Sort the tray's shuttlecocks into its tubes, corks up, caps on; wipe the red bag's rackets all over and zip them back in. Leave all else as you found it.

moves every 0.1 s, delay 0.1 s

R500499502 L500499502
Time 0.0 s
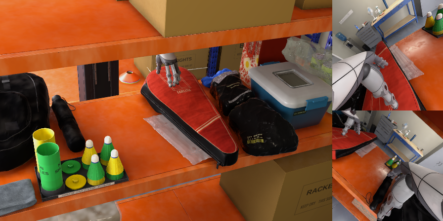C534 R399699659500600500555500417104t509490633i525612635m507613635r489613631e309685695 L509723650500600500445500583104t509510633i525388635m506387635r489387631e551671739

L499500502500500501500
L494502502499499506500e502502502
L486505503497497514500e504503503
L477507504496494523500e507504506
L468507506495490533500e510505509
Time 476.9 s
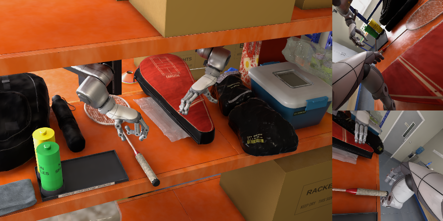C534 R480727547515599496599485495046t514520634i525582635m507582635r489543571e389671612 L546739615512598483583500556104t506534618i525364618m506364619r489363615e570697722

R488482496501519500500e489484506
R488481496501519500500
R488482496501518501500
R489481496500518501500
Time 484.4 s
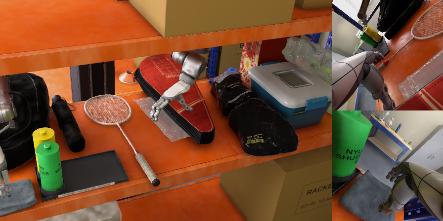C534 R378749502505599491544490411079t511503634i525599636m507598635r489599631e353685615 L518739599510598481588500547104t506534618i525364618m506364618r489363615e553697704

hold
R501508504503500501500
R502519506506499503500
R502524506505499503500
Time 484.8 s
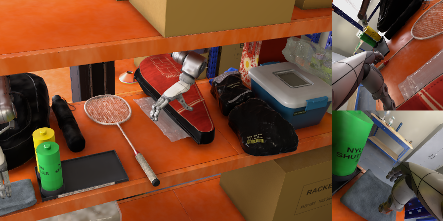C534 R378751503504600494545493411079t511503634i525599636m507598635r489599631e354686614 L518739600510598481588500547104t506534618i525364618m506364618r489363615e553697704

R501523504503500502500
R500520504
R500517504501500501500e514512496
R500510503500500501500e512508496
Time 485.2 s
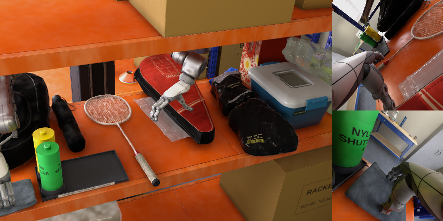C534 R378761504501600498545498411079t511504634i525599636m507598635r489599631e358691612 L518739599510598481588500547104t506534618i525364618m506364618r489363615e553697704

Re510506496
Rm500501500
hold
Rt500499500
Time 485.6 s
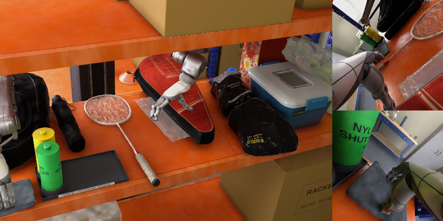C534 R378762504501600498545498411078t511504634i525598636m507598635r489599631e360692612 L518739600510598481588500547104t506534618i525364618m506364618r489363615e553697704

Rt500502501i500499500m500498501r500498500
Rt501506501i500496500m500495501r500495500
Rt501505500r500495500
Rt501504500i500495500m500495500r500495500
Rt501504500i500495500m500495500r500495500
Rt501505500i500495500m500495500r500495500
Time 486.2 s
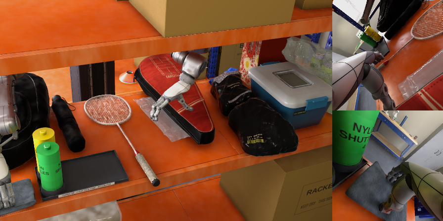C534 R378762504501600498545498411073t511506634i525595635m507594635r489594631e360692612 L518739600510598481588500547104t506534618i525364618m506364618r489363615e553697704

Ri500495500m500495500r500495500
Rt501506500i500495500m500495500r500495500
Rt501506500i500495500m500495500r500495500
Rt501506500i500495500m500495500r500495500
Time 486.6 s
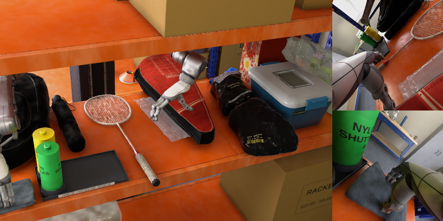C534 R378762504501600498545498411066t512508634i524590635m507589635r489589631e360692612 L518739600510598481588500547104t506534618i525364618m506364618r489363615e553697704

Rt501506500i500495500m500496500r500495500
Rt501506500i500495500m500496500r500495500
Rt501506501i500495500m500496501r500495500
Rt501506501i500495500m500496501r500495500
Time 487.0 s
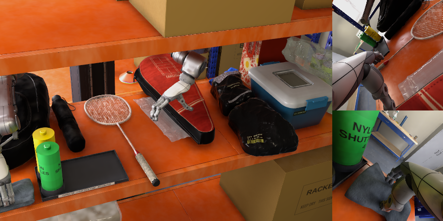C534 R378762504501600498545498411057t512511633i524585635m507584634r489583631e360692612 L518739600510598481588500547104t506534618i525364618m506364618r489363615e553697704

Rt501506501i500495500m500496501r500495500
Ri500495500m500495500r500495500
Rt501506500i500495500m500495500r500495500
Ri500495500m500495500r500495500
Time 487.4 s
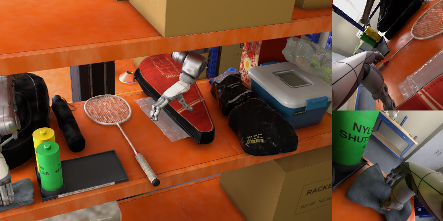C534 R378762504501600498545498411050t512513634i524579635m507578635r489577631e360692612 L518739600510598481588500547104t506534618i525364618m506364618r489363615e553697704

Ri500495500m500496500r500495500
Rt501507500i500495500m500496501r500495500
Ri501495500m500496501r500495500
Rt501507500i501495500m500496501r500495500
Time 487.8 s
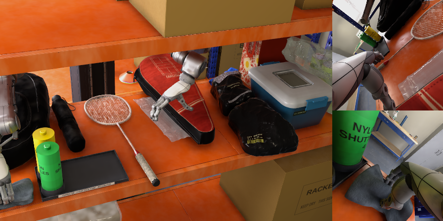C534 R378762504500600499545499411042t513515634i524574635m507573635r489572631e360692612 L518739600510598481588500547104t506534618i525364618m506364618r489363615e553697704

Rt501507500i500495500m500495500r500495500
Rt501503500i500495500m500495500r500495500
Ri500495500m500495500r500494500
Ri500494500m500495500r500494500
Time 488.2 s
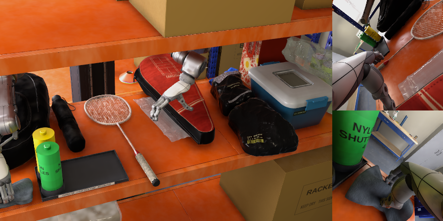C534 R378762504500600499545499411035t513517634i525569636m507567635r489566632e360692612 L518739600510598481588500547104t506534618i525364618m506364618r489363615e553697704

Ri500494500m500495500r500494500
Ri500494500m500495500r500494499
Ri500493500m500495500r500493499
Ri500493499m500495500r500493499
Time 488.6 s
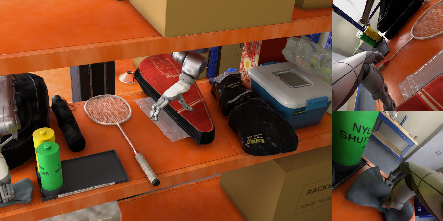C534 R378762504500600499545498411031t513516634i525563636m507562635r489560632e360692612 L518739600510598481588500547104t506534618i525364618m506364618r489363615e553697704

Ri500492499m500495500
Ri500492499m500495500r500494499
Ri499497499m500494500
Ri499499499m500494500
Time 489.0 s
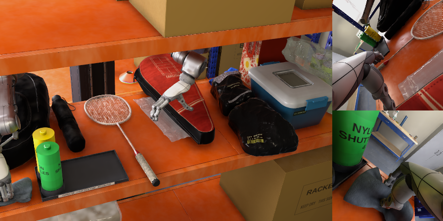C534 R378762504501600498545498411026t513515634i526557636m507558636r489555632e360692612 L518739600510598481588500547104t506534618i525364618m506364618r489363615e553697704

Rt502510499i499499499m499499499
Rt503528496i498489496m499495497
Rt505545488i495480490m499491494
Rt507555480i493475486m499487493
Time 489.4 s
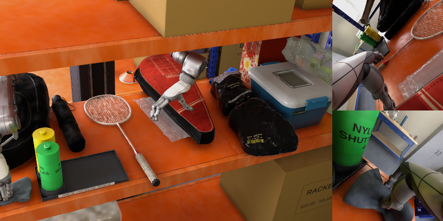C534 R378762504500600499545498411023t513515634i524552635m506555635r489553632e360692612 L518739600510598481588500547104t506534618i525364618m506364618r489363615e553697704

Rt507553480m499486493
Rt507552479m498485493
Rt507552479m499484493
Rt507553478m499484492
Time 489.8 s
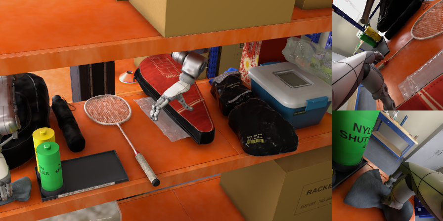C534 R378762504500600499545499411015t514521634i525551635m506554635r489553632e360692612 L518739600510598481588500547104t506534618i525364618m506364618r489363615e553697704

Rt507553478
Rt507554478
Rt507554478
Rt507554478
Rt507554477
Rt507554477
Rt507554477
Rt507554477
Rt507554477
Rt507554477
Rt507554477
Rt507554477
Rt507554477
Rt507554477
Rt507554477
Rt507554477
Rt507554477
Rt507554477
Rt507554477
Rt507554477
R501503502t507554477
R501493502t507554477
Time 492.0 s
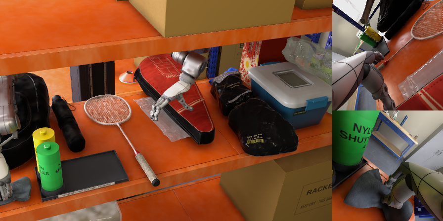C534 R378762504500600499545499411014t514522634i525551635m507553636r489554632e360692612 L518739600510598481588500547104t506534618i525364618m506364618r489363615e553697704

R501481502t507554477
R501470502t507553477
R500461504t507553477
R500456506499500499500t507553477
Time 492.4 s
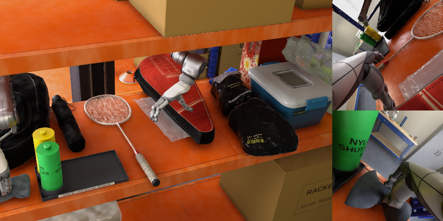C534 R378754503500600499545499411014t514523634i525551635m507554636r489554632e358688612 L518739599510598482588500547104t506534618i525364618m506364618r489363615e553697704

R501453507499500499500t507553477
R501451508498500499500t507553477e491477506
R502449510498500498500t507553477e489476509
R501447511497500498500t507553477e488477510
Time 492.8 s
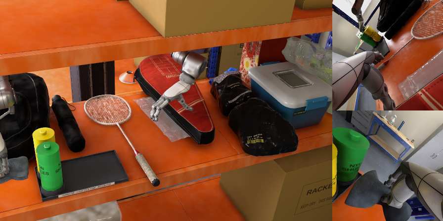C534 R378734506502600496545496411014t514523634i525552635m507554637r489554632e352678616 L518739599510598481588500547104t506534618i525364618m506364618r489363615e553697704

R501448511497500498500t507553477
R501449511t507553477
R502451510498500499500t507552477m498483490
R502461509498500499500t507552477
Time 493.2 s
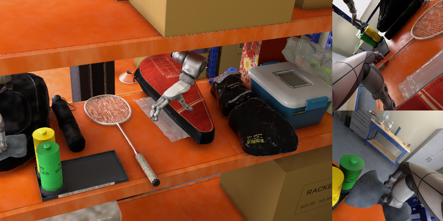C534 R379713509504600493545492411014t514524634i525552635m507555637r489554632e346669621 L518739599510598481588500547104t506534618i525364618m506364618r489363615e553697704

R501473507498500499500t507552477
R500486504t507552477
Rt507552477
Rt507552477
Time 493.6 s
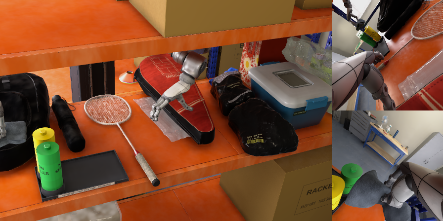C534 R379703511504599490545489411014t514524634i525552635m507555637r489554632e344665623 L518739599510598481588500547104t506534618i525364618m506364618r489363615e553697704

R501499502t507552477
Rt507552477
Rt507552477
Rt507552477
Rt507552477
Rt507552477
Rt507552477
Rt507552477
Rt507552477
R504496505t507552477 L500498502t500497502i500504503m500503502r500503503
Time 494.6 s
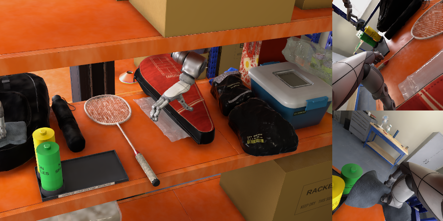C534 R380704511505599491545490411014t514524634i525552635m507555637r489554632e344665623 L518739599510598481588500547104t506534618i525364618m506364618r489363615e553697704

R514491511t507552477 L500496502t500496506i500506505m500505505r500506505
R526487517t507552477 L500495502t500496506
R538486523t507552477 L500494502t500495504i500505504m500505504r500506504
R545489527t507552477 L500495502t501494502i500505504m500506504r500505504
